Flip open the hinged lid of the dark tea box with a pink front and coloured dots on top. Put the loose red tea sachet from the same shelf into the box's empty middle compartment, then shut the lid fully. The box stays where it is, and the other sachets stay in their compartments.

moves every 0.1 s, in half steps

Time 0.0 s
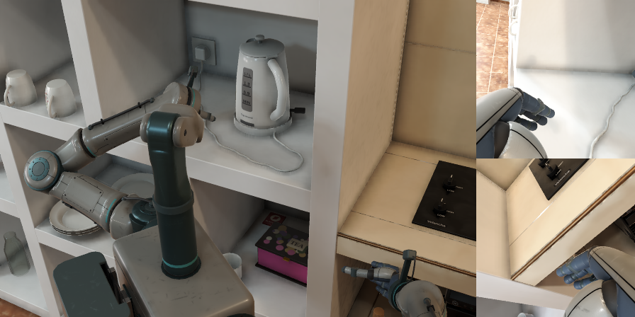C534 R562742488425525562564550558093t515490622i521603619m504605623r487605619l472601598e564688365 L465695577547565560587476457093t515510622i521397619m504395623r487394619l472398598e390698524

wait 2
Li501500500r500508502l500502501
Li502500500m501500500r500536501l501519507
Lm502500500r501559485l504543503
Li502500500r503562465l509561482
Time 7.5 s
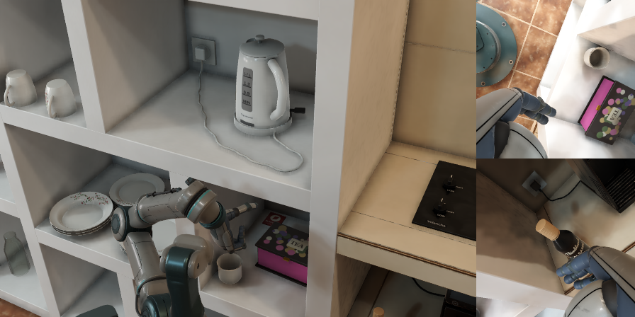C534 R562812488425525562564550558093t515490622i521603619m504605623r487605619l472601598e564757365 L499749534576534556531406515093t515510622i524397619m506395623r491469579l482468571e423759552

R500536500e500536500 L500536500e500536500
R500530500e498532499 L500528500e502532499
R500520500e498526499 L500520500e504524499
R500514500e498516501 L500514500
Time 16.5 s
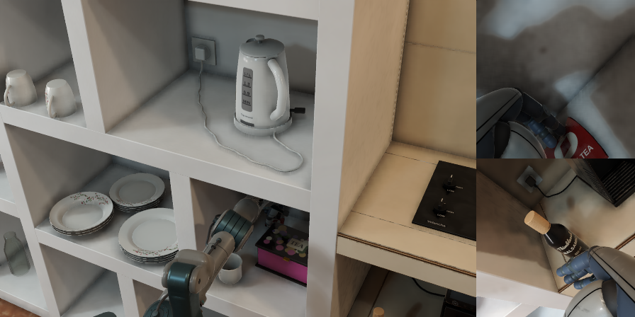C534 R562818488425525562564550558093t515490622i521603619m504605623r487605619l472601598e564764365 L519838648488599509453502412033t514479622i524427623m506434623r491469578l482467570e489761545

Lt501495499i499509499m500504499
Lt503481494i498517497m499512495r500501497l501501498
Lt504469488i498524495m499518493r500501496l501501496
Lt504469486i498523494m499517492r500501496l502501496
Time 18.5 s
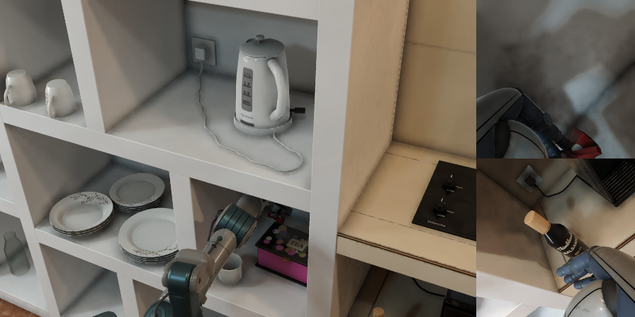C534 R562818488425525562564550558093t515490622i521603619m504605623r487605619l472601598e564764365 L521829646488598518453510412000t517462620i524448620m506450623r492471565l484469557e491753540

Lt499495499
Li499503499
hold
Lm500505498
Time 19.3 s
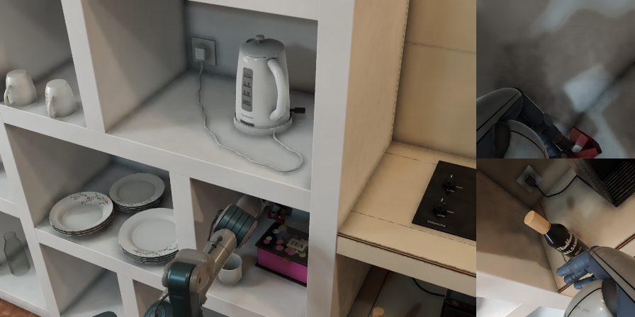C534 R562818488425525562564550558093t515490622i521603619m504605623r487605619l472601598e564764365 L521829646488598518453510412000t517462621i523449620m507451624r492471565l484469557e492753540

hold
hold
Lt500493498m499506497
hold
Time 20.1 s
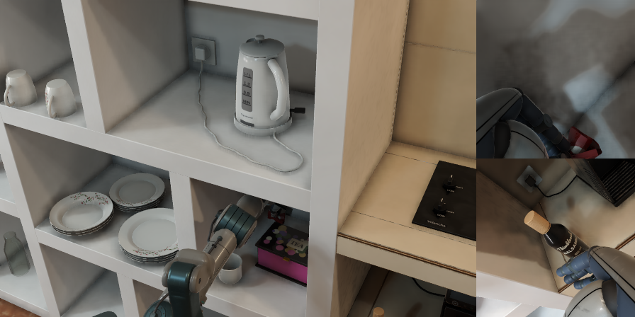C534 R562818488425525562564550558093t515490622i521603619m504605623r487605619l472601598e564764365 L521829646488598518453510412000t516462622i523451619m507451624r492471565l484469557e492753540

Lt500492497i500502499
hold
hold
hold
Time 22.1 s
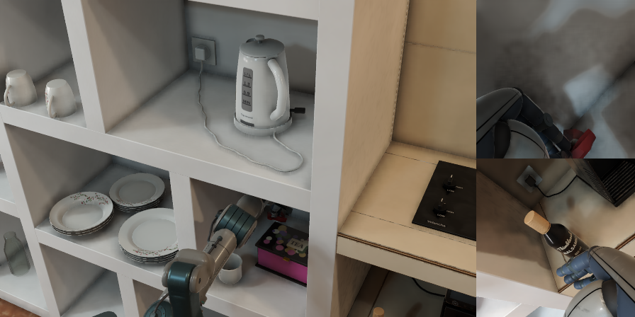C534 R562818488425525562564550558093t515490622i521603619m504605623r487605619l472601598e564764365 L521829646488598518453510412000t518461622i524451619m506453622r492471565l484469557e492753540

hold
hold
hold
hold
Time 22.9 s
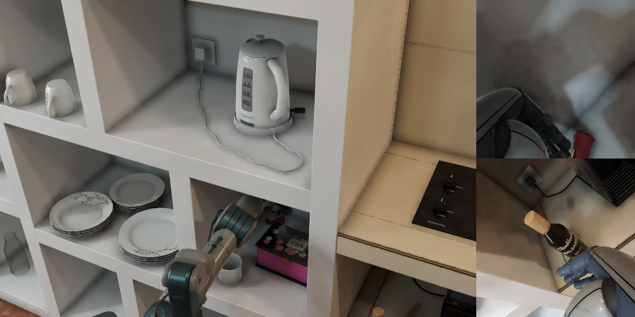C534 R562818488425525562564550558093t515490622i521603619m504605623r487605619l472601598e564764365 L521829646488598518453510412000t516460621i524451619m506454622r492471565l484469557e492753540

Lt500491496i498505498m499504498
Lt500489495m499505497l500500501
Lt500487495i498504499m499502497r500500498
Lt501486494i498505498m499503497
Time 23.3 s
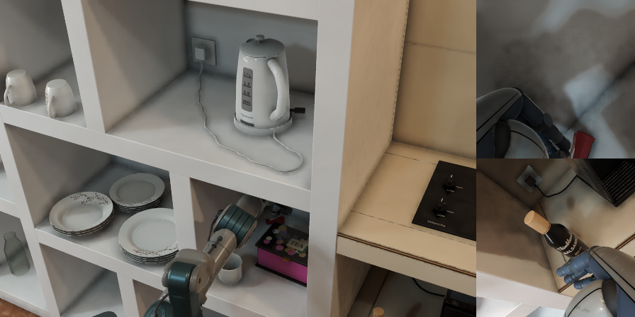C534 R562818488425525562564550558093t515490622i521603619m504605623r487605619l472601598e564764365 L521829646488598518453510412000t516459621i523451619m506454622r492471565l483469557e492753540

Lt501485493
Lt501489495i498505498m500503498r500500497l500500499
L500500500500498500500t500495498i499502499m501500500l500500498
L500500500499486496500t499503500i501494502m501492502r499500500l501501501
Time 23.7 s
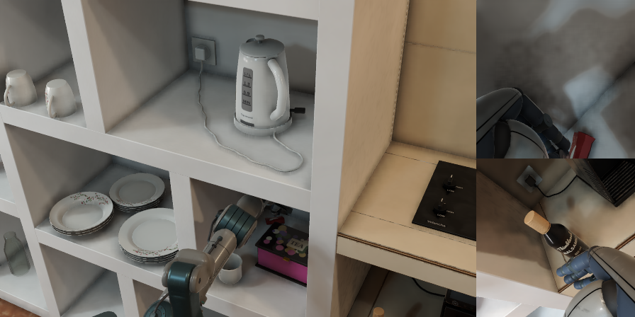C534 R562818488425525562564550558093t515490622i521603619m504605623r487605619l472601598e564764365 L521829646488598517453510412000t516458621i523450620m506453621r492471563l483469556e492753540

L500500500496472495500t499519502i504479504m501475504r499500507l500500508e537524483
L500500500494466493500t499530501i503470503m501466502r499498513l500500510
L502500499496464493500t499530502i501473502m500474500l499499509
L500500500496464493500t500519500i498482499m500482498
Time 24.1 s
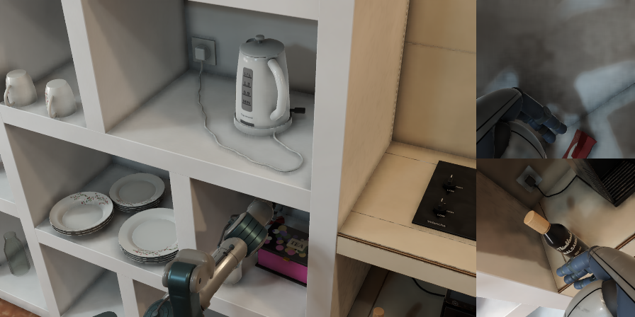C534 R562818488425525562564550558093t515490622i521603619m504605623r487605619l472601598e564764365 L521829646489599512472509404036t515478623i526427624m507426625r492470572l483469563e499758537

L501500502494464493500t500507499i497492499r500499504l500499506
L499500502494464493500i498497499m500496499l500499505
L498500501496468493500t500502500i499497500m500497500
L500500500499480496500i500498500
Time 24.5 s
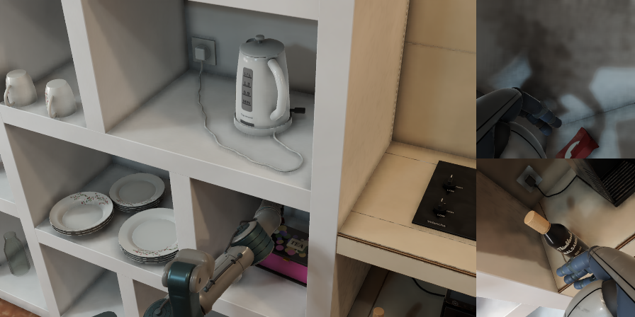C534 R562818488425525562564550558093t515490622i521603619m504605623r487605619l472601598e564764365 L521829646493600505501506400060t515490622i523415623m507415623r492469578l482468570e502765536

L500500500500492500500t500502500
hold
L500500500
hold
hold
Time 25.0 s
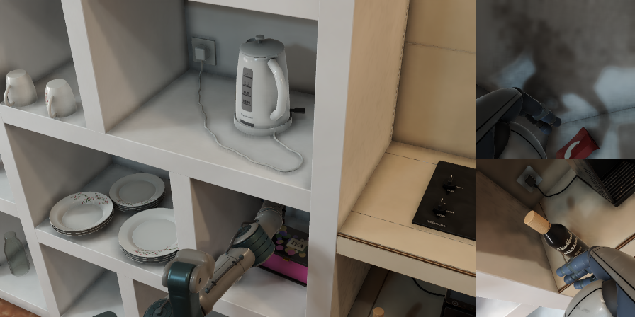C534 R562818488425525562564550558093t515490622i521603619m504605623r487605619l472601598e564764365 L521829646492600505505506400063t515492622i524413623m507413623r492469579l482468570e502766536

L498518507494496500500t500497500i500502500m500503500
L497534513491490498500
L496540514491492498500i500502500
L498534507496496499500t500497500i500499500m500502500r500500499
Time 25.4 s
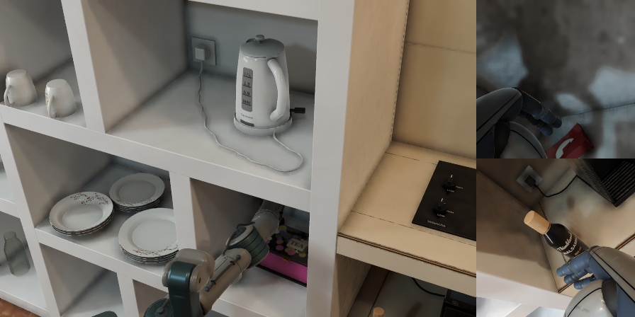C534 R562818488425525562564550558093t515490622i521603619m504605623r487605619l472601598e564764364 L521835648493600499510500400058t515489622i523415623m507416623r492469579l482468570e499772541

L499530504t501490499i500503500m500506499r500501497l501500498
L501526504t500499500i500500499m500502500r500500499l500500501
L499516502t500493499i500505500m500504499r500501497l501500498
Lt500505501i500499500m500496500r500500501l500500502
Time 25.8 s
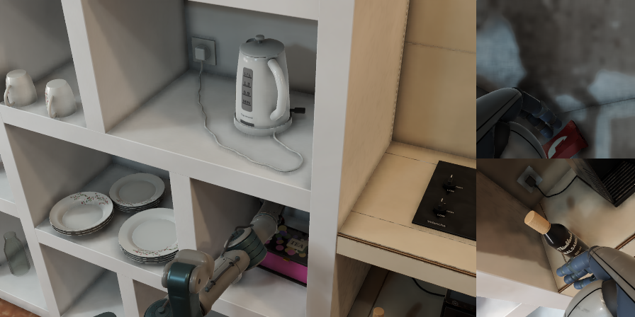C534 R562818488425525562564550558093t515490622i521603619m504605623r487605619l472601598e564764364 L521838648493600499510500401051t515485621i523417623m507420623r492469577l482468569e498775543

hold
Lt500493501i500511500m500511500
Lt500491501i500510500m500512501
Lm500512500
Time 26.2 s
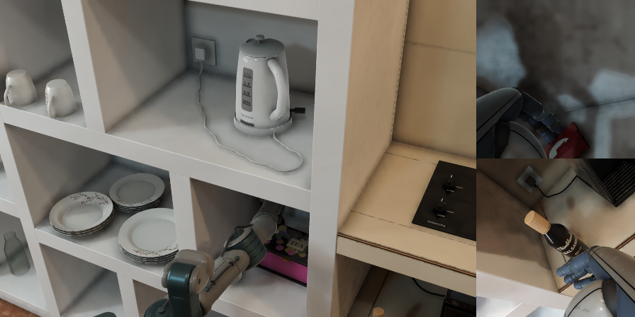C534 R562818488425525562564550558093t515490622i521603619m504605623r487605619l472601598e564764365 L521838648493600499510500401042t515483622i524426623m507428623r492469579l482468570e497775543

Lt500491500i500509500m500505500
Lm500506500
Lt500491499i500508500
L497514503t500487499
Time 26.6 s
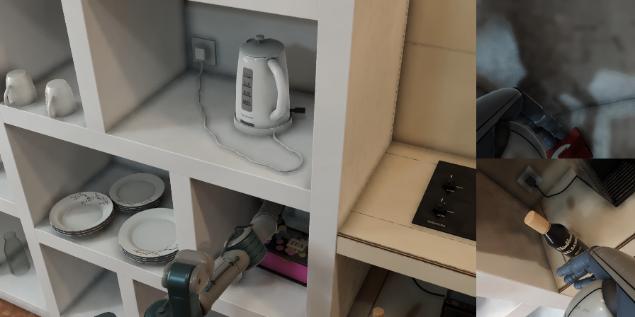C534 R562818488425525562564550558093t515490622i521603619m504605623r487605619l472601598e564764365 L521838648493600499510499401032t515481623i524434623m507434623r492469579l482468570e497775543

Lt501485496i499510498m499506497r500500498l500500499
Lt503472491i498517496m499513495r500501496l501500497
Lt503470489i498518495m499515494l502501496
Lt503480492i499512496m500510496r500501496l502501496
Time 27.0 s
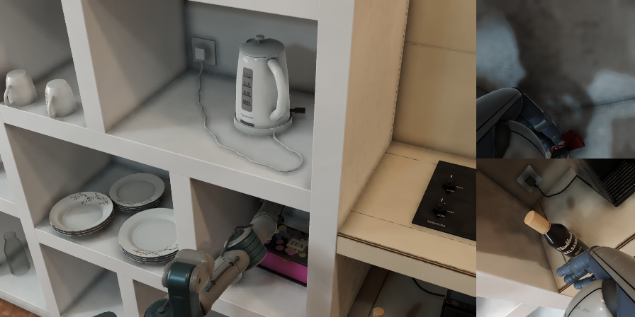C534 R562818488425525562564550558093t515490622i521603619m504605623r487605619l472601598e564764365 L521839648494600499510500401000t516460617i523445621m506445619r492470576l483469567e497776543

Lt501492498i499509497m500506499r500501496l502501496
Lt500497500i499506498m500502501r500501496l501501496
L499508498498500501500t499501501i499505498m500501501r500501496l501501496
Lt499501502m500501501r500501496l501501496
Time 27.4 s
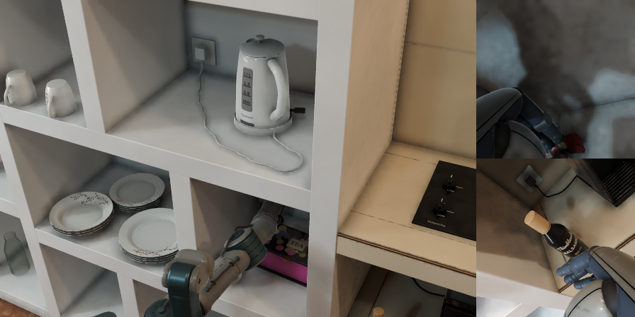C534 R562818488425525562564550558093t515490622i521603619m504605623r487605619l472601598e564764365 L521839648493600500510500401001t516461618i523446621m506446620r492471572l484470563e498775543

Lt500501502i500504499m500501501r500501496l501500497
Lt500502502i500503499r500500496l500499499
L500508500t500498500i499505498m500503499r500499498l499499501
Lt501492497i498508497m500507498r500499498
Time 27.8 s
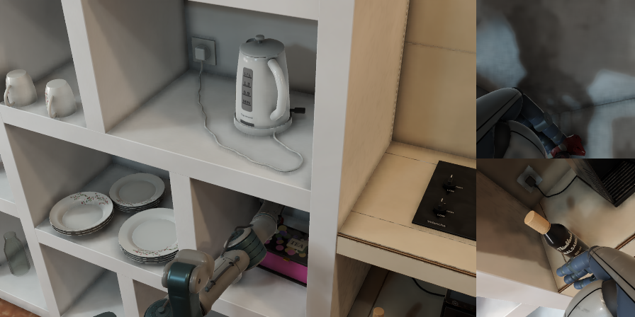C534 R562818488425525562564550558093t515490622i521603619m504605623r487605619l472601598e564764364 L521839648493600499511500401001t516462620i524446621m506446622r492471569l484470560e497776543

Lt501488496i498510496m500508497r500500497l500499500
Lr500500496l501499498
L499496498501502502500m499507497r500500496
L501476496503504503500t501487495i497510496r500500496l501500498
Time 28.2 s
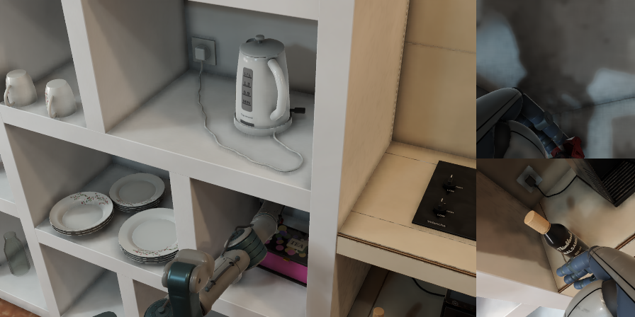C534 R562818489425525562564550558093t515490622i521603619m504605623r487605619l472601598e564764364 L521838648493600499510500400000t515462620i525448620m507447622r492471566l483469558e498775543

L504458493507510504500m499508496
L505450488515518508500t502486495e534456457
L506456484522522511500e541454445
L507462481527522507500e539456441
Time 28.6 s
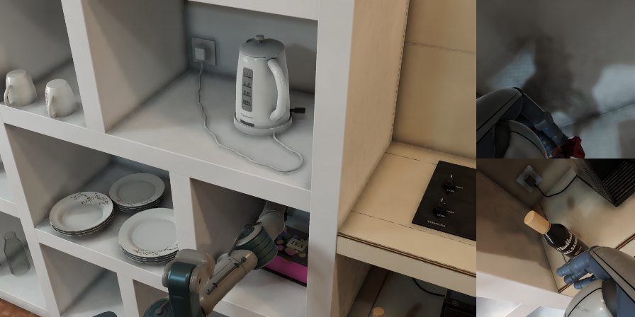C534 R562818488425525562564550558093t515490622i521603619m504605623r487605619l472601598e564764365 L522828646488598513496513401000t515462620i524448620m507447622r492471565l483469557e504766534

L505466480530518504500i497510496m498509496
L502468479532514501500r499500498
L504470476531514500500
L501470473532514497500t502485494
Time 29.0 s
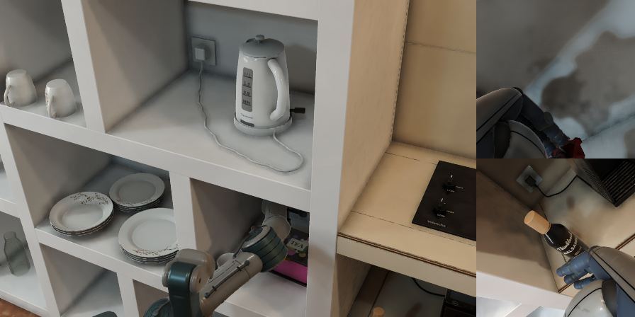C534 R562818488425525562564550558093t515490622i521603619m504605623r487605619l472601598e564764365 L522821642491592537485536408000t515462620i525448620m505448622r492471564l483469557e509757523

L499470467534512497500i496510496
L497470461532512495500m500509496
L495468454531514493500
L493466446530516489500
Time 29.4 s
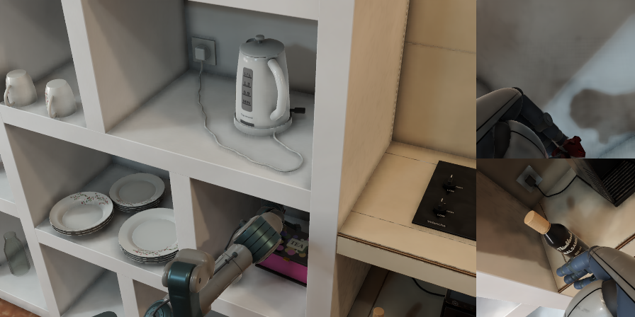C534 R562818488425525562564550558093t515490622i521603619m504605623r487605619l472601598e564764364 L522814633499581559478557421000t516462620i524448620m506448623r492471564l483469557e505743516

L491468440530516487500
L490470436530516487500
L487476431527516486500
L487482423525518485500
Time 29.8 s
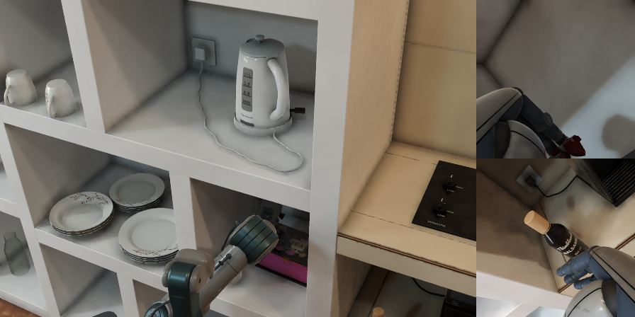C534 R562818488425525562564550558093t515490622i521603619m504605623r487605619l472601598e564764364 L520807619514566574476575438000t516462620i524448620m507448623r492471564l483469557e503736508

L485490417523522485500e508498471
L485500411520524484500e497494490
L484508405520524482500e499500498
L482514401518526482500e507510504
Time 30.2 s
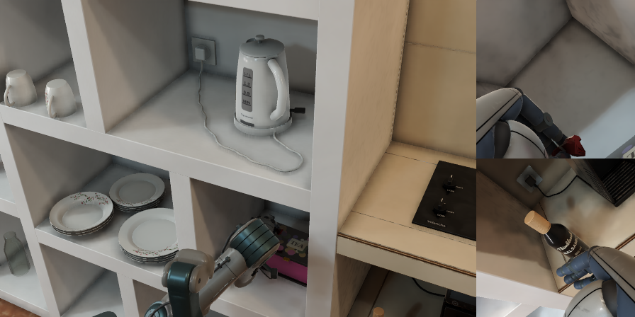C534 R562818488425525562564550558093t515490622i521603619m504605623r487605619l472601598e564764365 L518807598534551579475586456000t516462620i524448621m507448623r492471564l483469557e504735504

L487520404514526484500e517522510
L490526405512524484500e529538508
L498542413509520489500e531548514
L511558430505512495500e530552517
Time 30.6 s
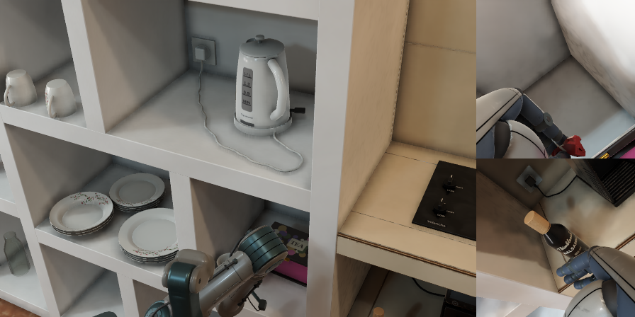C534 R562818488425525562564550558093t515490622i521603619m504605623r487605619l472601598e564764364 L517813578551541576477591466000t516462620i524448621m507448623r492471564l483469557e508741505

L516564448e532554510
L516554462499502498500e531550500
L512536476
L506516490
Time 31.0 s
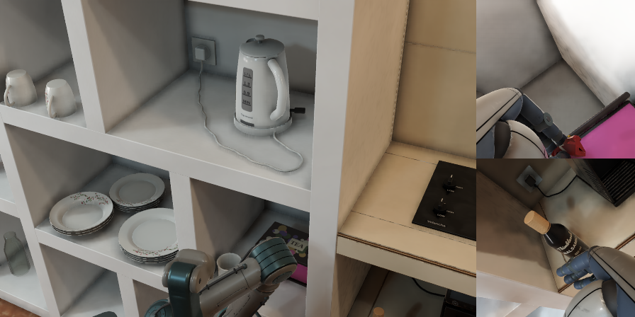C534 R562818488425525562564550558093t515490622i521603619m504605623r487605619l472601598e564764364 L520822571552540575477592467000t516462620i524448621m507448623r492471564l483469557e514751506

hold
hold
hold
L508516514495500504500
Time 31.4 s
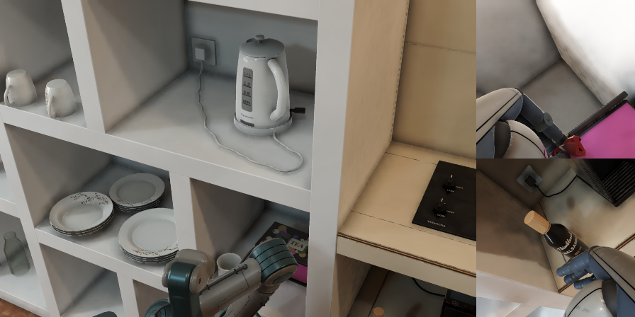C534 R562818488425525562564550558093t515490622i521603619m504605623r487605619l472601598e564764364 L521823571552541575477591466000t516462620i524448621m507448623r492471564l483469557e514751506

L518530528490500507500
L522526533491500507500
L519510530495500504500
L512490520
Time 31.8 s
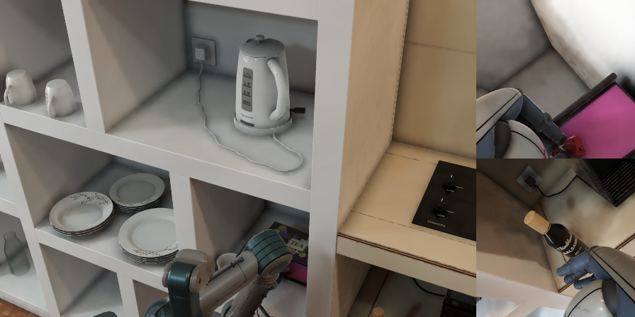C534 R562818488425525562564550558093t515490622i521603619m504605623r487605619l472601598e564764364 L525828578551547573474588461000t516462620i524448620m507448623r492471564l483469557e511750512

L504476507
L501462502499500502500
L504452505
L508436512497500503500
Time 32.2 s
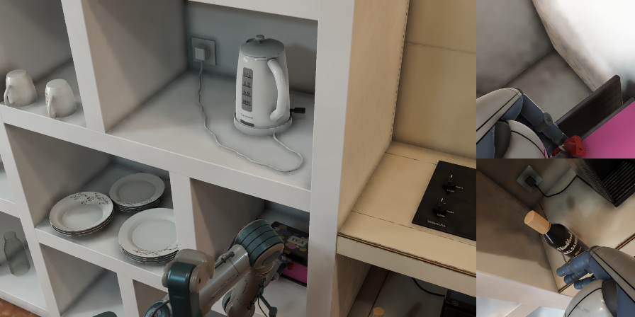C534 R562818488425525562564550558093t515490622i521603619m504605623r487605619l472601598e564764365 L525820578550548572473588461000t516462620i524448620m507448623r492471564l483469557e506741510

L512426521t501488496i497510496m499507496
L517422531496502501500t501489497i498509497m499506497
L524424539497502503500t501488495i497510496m499507496
L530434546497500503500t501485494i497510496m499508496
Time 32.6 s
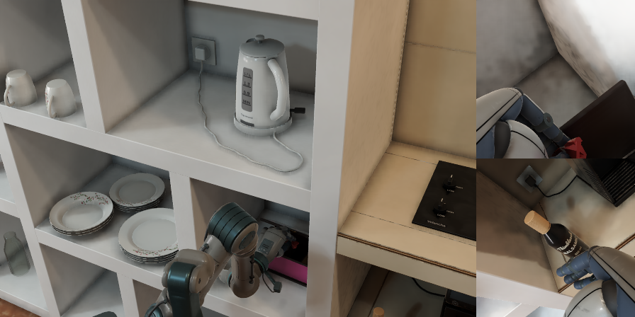C534 R562818488425525562564550558093t515490622i521603619m504605623r487605619l472601598e564765364 L530802586549551570471586458000t516463621i525449620m506449622r492471564l483469557e492726507

L534440553497500503500t501483494i496510496m499509496
L537450558495500504500
L538460562
L537474558497500503500t502483493
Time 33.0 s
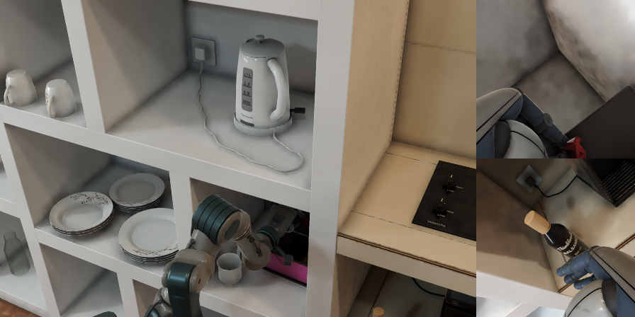C534 R562818488425525562564550558093t515490622i521603619m504605623r487605619l472601598e564764364 L538792599548554569469584456000t515463622i524449620m506449623r492471564l483469557e483721509

L533486551
L526494540498500501500i497511496
L522498533498500501500
L513498517
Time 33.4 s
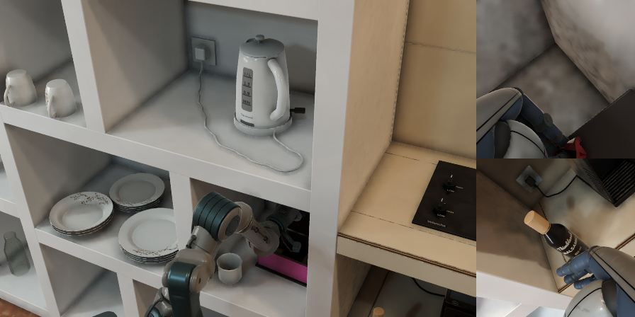C534 R562818488425525562564550558093t515490622i521603619m504605623r487605619l472601598e564764364 L543791608548556568468583454000t516463621i524449620m506449623r492471564l483469557e483723514

L503502503499498502500
L492514486495496512500
L484528471491494521500m499510495
L480536464487492529500
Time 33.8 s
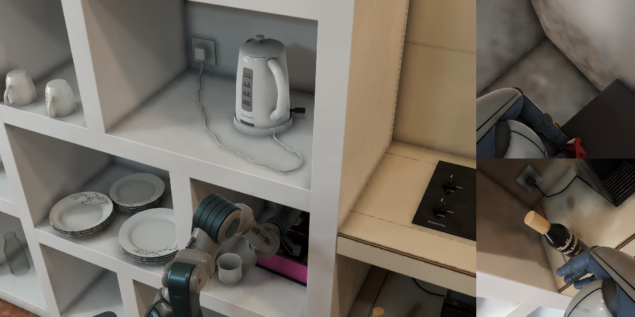C534 R562818488425525562564550558093t515490622i521603619m504605623r487605619l472601598e564764365 L541795604539564566461577449000t516463621i524449620m505449623r492471564l483469557e483722511

L483540468483492530500
L486544473479494529500
L488544480476494525500
L492546486471494523500
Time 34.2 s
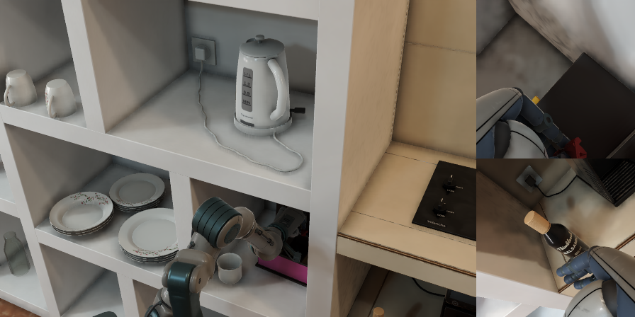C534 R562818488425525562564550558093t515490622i521603619m504605623r487605619l472601598e564764365 L537805598522580556450558436000t516463622i524449620m504450622r492471564l483469557e483720505

L495546491470494519500m502508496
L494544493472496518500
L495540495475496515500
L497522497484496511500
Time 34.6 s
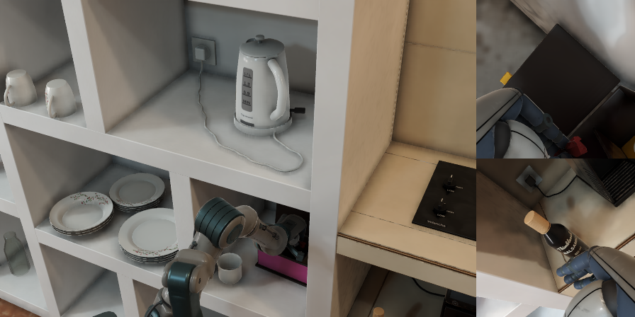C534 R562818488425525562564550558093t515490622i521603619m504605623r487605619l472601598e564764364 L536815596510591539447538424000t516464622i524450620m508450623r492471564l483469557e485721506

Lt501481493m498509495
hold
hold
Lt501481492
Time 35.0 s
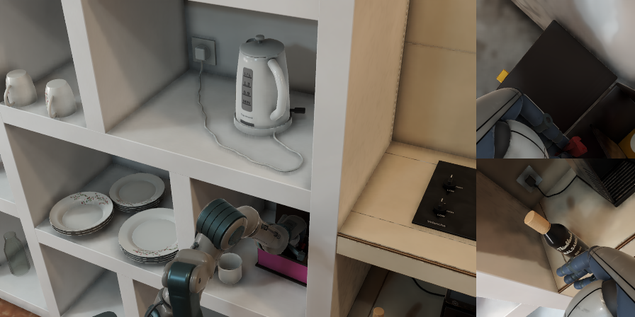C534 R562818488425525562564550558093t515490622i521603619m504605623r487605619l472601598e564764364 L536815596508592539447537424000t516464622i524450620m507450623r492471564l483469557e486721505

hold
L500502500
L500510500493500504500
L500522500482498511500
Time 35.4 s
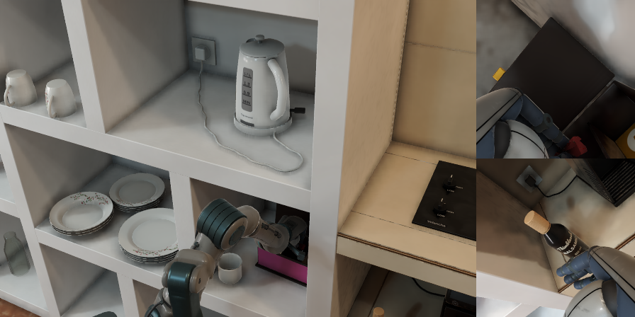C534 R562818488425525562564550558093t515490622i521603619m504605623r487605619l472601598e564764364 L536816596507593537446535423000t517464622i524450620m507450623r492471564l483469557e486722506

L501528502475496515500
L502530501473496516500
L500536500477496513500
L500542500482496511500
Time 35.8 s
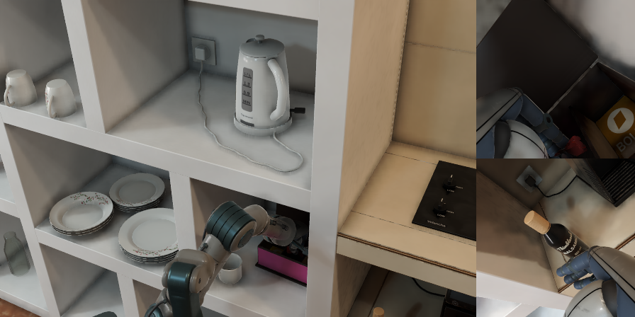C534 R562818488425525562564550558093t515490622i521603619m504605623r487605619l472601598e564764364 L535824595495598517446512417000t517464622i524450620m507450623r492471564l483469557e491725508

L501544502486498510500
L501542502488498508500
L501526502493498504500m498509495
hold
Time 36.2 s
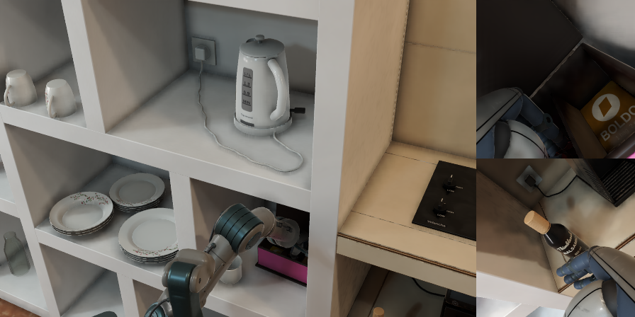C534 R562818489425525562564550558093t515490622i521603619m504605623r487605619l472601598e564764364 L536831595490599510447503415000t517464622i524450620m507450623r492471564l483469557e495730511

hold
L500500500
hold
hold
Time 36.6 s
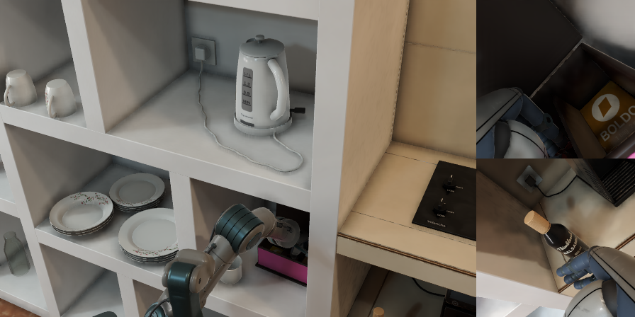C534 R562818488425525562564550558093t515490622i521603619m504605623r487605619l472601598e564764365 L536831595490599510447504415000t517464622i524450620m507450623r492471564l483469557e495730511

Lt500485494i498507498m498505497r500500501l500500502
Lt499495497i500496501m499495499r500500505l501501505
Lt498506500i500487503m500485501r499498510l500499511
Lt499509500i500485503m500485500r499499508l499498512
